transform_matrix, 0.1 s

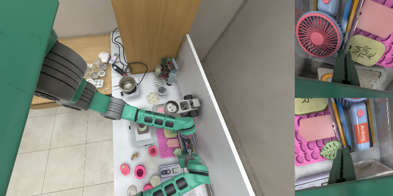R 432 -69 39, 9 22 -97, 100 -1 9, 2. L 432 76 35, 9 -4 -100, -100 0 -9, 2. Base. Camera 208 55 816, 5 36 -93, 99 -14 0
right matrix: -0.014 0.996 0.090 0.432 0.975 -0.006 0.224 -0.069 0.224 0.091 -0.970 0.039; gripper: 0.002
left matrix: -0.006 -0.996 0.086 0.432 -0.999 0.003 -0.037 0.076 0.036 -0.086 -0.996 0.035; gripper: 0.002
base: 0.000 0.000 0.000

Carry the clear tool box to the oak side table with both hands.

right matrix: -0.018 0.994 0.106 0.431 0.975 -0.006 0.224 -0.070 0.223 0.107 -0.969 0.066; gripper: 0.000
left matrix: -0.007 -0.994 0.108 0.432 -0.999 0.002 -0.041 0.076 0.041 -0.108 -0.993 0.061; gripper: 0.000
